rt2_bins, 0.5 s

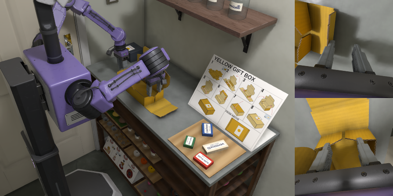R 501 -81 72, 1 9 -100, -100 -2 -1, 56. L 492 224 65, 1 -13 -99, -2 99 -13, 40. Base. Camera -228 -1040 980, 46 64 -62, 82 -58 1

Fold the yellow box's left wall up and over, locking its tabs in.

0 128 128 128 128 128 128 102 128 110 130 120 129 128 145 128 128 128
